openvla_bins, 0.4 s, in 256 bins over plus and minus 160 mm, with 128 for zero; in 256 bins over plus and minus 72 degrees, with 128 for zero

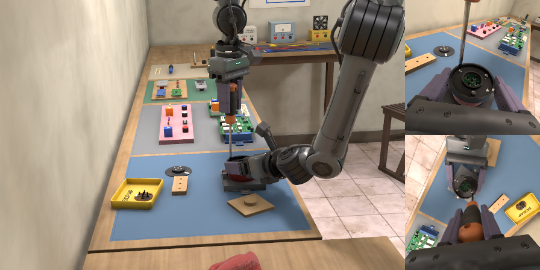R 67 -71 1203, 3 94 33, -67 26 -69, 33. L 105 71 1247, -47 4 88, 86 -20 47, 81. Base. Camera 544, -4 -94 -33

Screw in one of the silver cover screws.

129 133 130 130 180 146 53 128 128 128 128 128 128 195 128 128 128
